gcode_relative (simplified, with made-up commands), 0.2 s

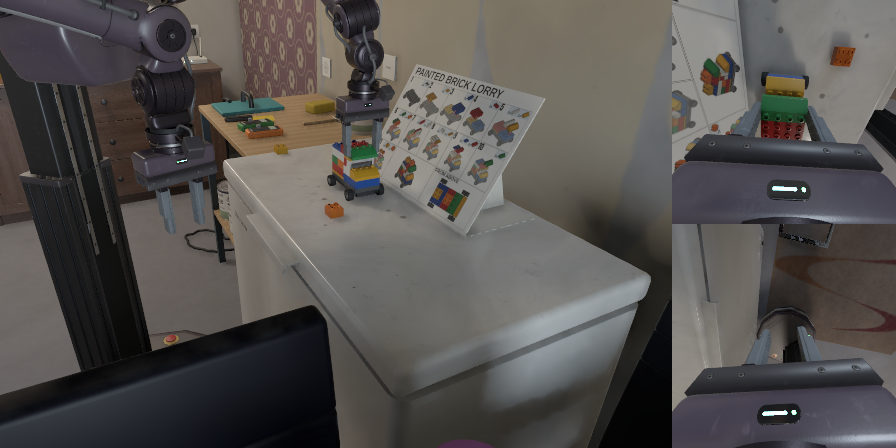R 362 -230 122, 0 0 -100, -51 -86 0, 38. L 532 223 114, 0 0 -100, -73 -68 0, 62. Base. Camera 802 -813 475, -27 84 -46, 95 31 0

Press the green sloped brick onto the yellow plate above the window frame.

T1 G91 G1 X-0.3 Y-0.2 Z0.1
T2 G91 G1 X0.2 Y-0.5 Z0.2 A0.0 B0.0 C0.0 S75.3
